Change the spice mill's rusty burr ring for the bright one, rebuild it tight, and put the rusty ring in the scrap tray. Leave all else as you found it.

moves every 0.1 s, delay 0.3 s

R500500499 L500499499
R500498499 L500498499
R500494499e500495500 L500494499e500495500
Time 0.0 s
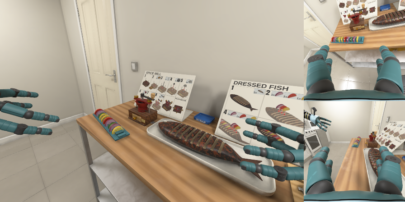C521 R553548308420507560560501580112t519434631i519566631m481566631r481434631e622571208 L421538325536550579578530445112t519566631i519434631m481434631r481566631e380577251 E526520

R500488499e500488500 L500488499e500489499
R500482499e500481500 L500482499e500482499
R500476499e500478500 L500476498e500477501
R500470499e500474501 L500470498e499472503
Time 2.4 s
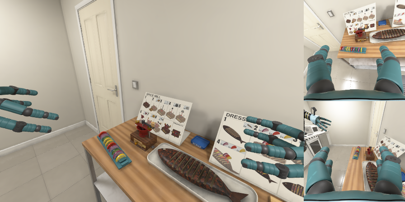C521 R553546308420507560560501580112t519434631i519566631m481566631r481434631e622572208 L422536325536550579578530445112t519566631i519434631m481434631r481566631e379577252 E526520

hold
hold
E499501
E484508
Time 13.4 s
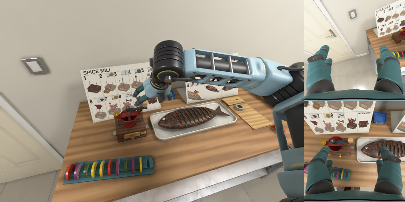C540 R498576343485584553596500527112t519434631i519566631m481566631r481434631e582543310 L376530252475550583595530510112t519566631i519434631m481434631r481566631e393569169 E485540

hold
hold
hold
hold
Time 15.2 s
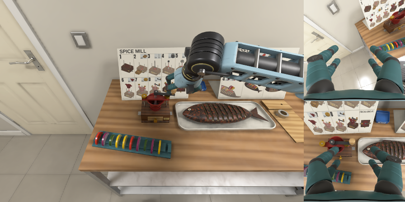C546 R526579343499584555600500501069t519458631i519544632m481544632r481456632e598543288 L404540298507566575586535462069t519542631i519457631m481457631r481543631e375558209 E500546

R497511505t500505499i500494499m500495499r500505499 L541525532488513507500t500494500i500505500m500505500r500495500
R497510504t500501499i500498499 L541524532488512507500t500497500i500506500m500506500r500494500
R497510504t500508499i500491498m500491498r500509498 L541524532489512507500t500496499i500506499m500506499r500494499
R497510504t500501500i500498500m500497500r500503500 L541525531489512507500t500491497i500513496m500513496r500487496e516498566
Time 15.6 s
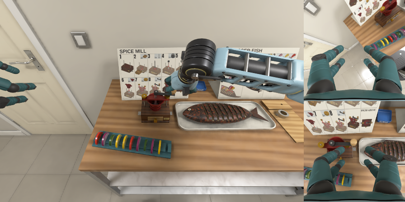C546 R524583345500584554600500500044t519471632i519531632m481531632r481469632e596545290 L418549309511577562575534444043t519528631i519469632m481469632r481531632e371552228 E500546

R497510504t500507498i500488497m500488497r500512497 L541525531489513506500t500500499i500501500m500501500r500499500
R498507502t500498501i500502501m500501501r500499501 L541525531489513507500t500503501
Rt500498501 L541525532489513507500
L541525532489512507500
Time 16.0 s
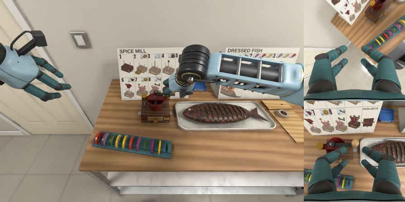C546 R523587347500584554600500500032t519476631i519524630m481525630r481475630e594546291 L432559320513587548563530429028t519522630i519477631m481477631r481523631e373551253 E500546

L541525532488512507500i500499500m500499500r500501500
Ri500501500 L541525532488512507500
Rm500501500r500499500 L541525532489513507500
R500499499 L541526532489513507500
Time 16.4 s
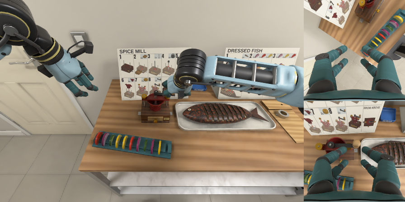C546 R522589347500584554600500500034t519475631i519525631m481524631r481475631e594547291 L446568331512594533549523416033t519525631i519476631m481476631r481524631e384551273 E500546

L540526532489513506500
L539527531490512506500
L538528529491510506500
L536532525494508505500
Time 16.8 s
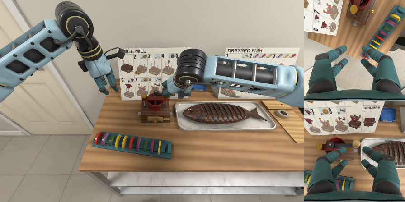C546 R522589347500584554600500500035t519474631i519526631m481526631r481474631e594547291 L460577342508598516534513407033t519525631i519475631m481475631r481525631e400551289 E500546

L533535521496506503500
L527534515498504502500
L520529510
L511518505501501500500
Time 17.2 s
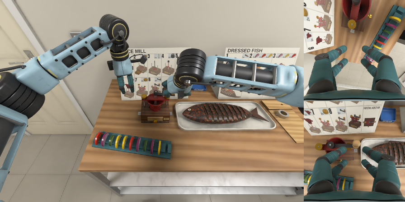C546 R522589347500584554600500500035t519474631i519526631m481526631r481474631e593547291 L473587352502600502521502402033t519525631i519475631m481475631r481525631e419552299 E500546

L504508502
hold
hold
hold
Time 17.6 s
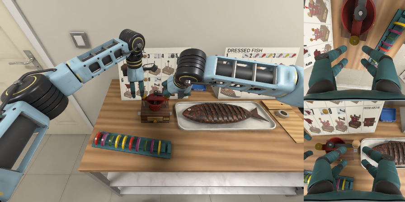C546 R521589347500584554600500500035t519474631i519526631m481526631r481474631e593547291 L481598356500600499517499402033t519525631i519475631m481475631r481525631e429555301 E500546

L500500499500500500500
hold
hold
L499499499
